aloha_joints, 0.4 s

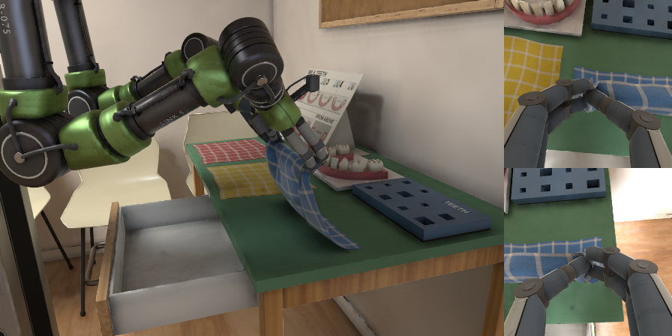R joints 22 -8 126 51 -98 71, 491 -263 950, 58 1 -82, 1 -100 0, 0, tips 0 -7 142, 12 6 144, -12 5 145. L joints -36 -2 120 15 -68 115, 489 -54 949, 58 1 -82, 1 -100 0, 0, tips 0 5 142, 12 -6 144, -12 -7 144. Torso joints 642. Base. Camera 208 -864 1147, 26 92 -30, 96 -28 -4
[-0.636, -0.037, 2.087, 0.269, -1.193, 2.002, 0.00, 0.000, 0.005, 0.142, 0.012, -0.006, 0.144, -0.012, -0.007, 0.144, 0.386, -0.148, 2.200, 0.884, -1.716, 1.244, 0.00, 0.000, -0.007, 0.142, 0.012, 0.006, 0.144, -0.012, 0.005, 0.145, 0.642, 0.000, 0.000, 0.000]

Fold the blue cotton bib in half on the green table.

[-0.651, -0.073, 2.077, 0.287, -1.193, 2.039, 0.00, 0.000, -0.008, 0.135, 0.012, 0.005, 0.139, -0.012, 0.003, 0.139, 0.397, -0.193, 2.192, 0.860, -1.735, 1.230, 0.00, 0.000, 0.007, 0.135, 0.012, -0.006, 0.139, -0.012, -0.006, 0.139, 0.642, 0.000, 0.000, 0.000]
